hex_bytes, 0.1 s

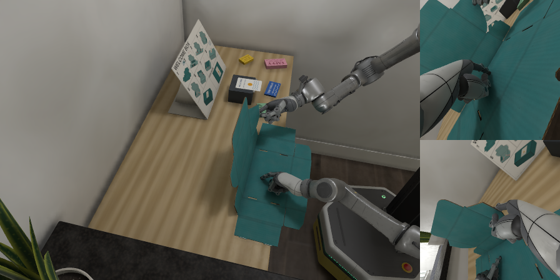R 224 864 850, -42 4 -91, -82 42 40, 0, tips 27 86 102, 31 120 130, 6 44 70, -11 41 63. L 237 1031 641, -40 92 0, 66 29 -70, 0, tips 27 -85 102, 31 -118 131, 5 -44 70, -11 -40 63. Base. Camera 1806, 0 75 66, 100 0 0

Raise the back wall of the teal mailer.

75D72F7ED7C282F7A1FFF800800800800800800800800800800800800800800800800800800FFF800800800800800800800800800800800800800800800
